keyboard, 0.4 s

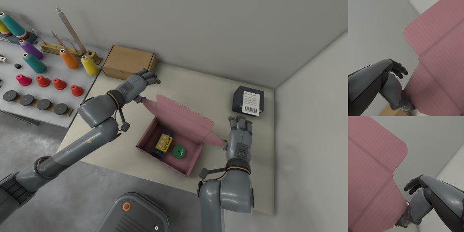R 223 519 161, 18 80 57, 24 -59 77, 72, tips 16 2 124, 28 90 125, 6 91 125, -17 91 121. L -68 520 326, 37 81 45, -54 58 -61, 72, tips 16 -3 123, 28 -91 125, 6 -91 125, -17 -91 121. Base. Camera 695, 5 92 39, 100 -5 0

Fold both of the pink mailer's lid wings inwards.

R> a15 s17 e2 x1 L> a5 s22 q2 x1 thumb 1 0 1
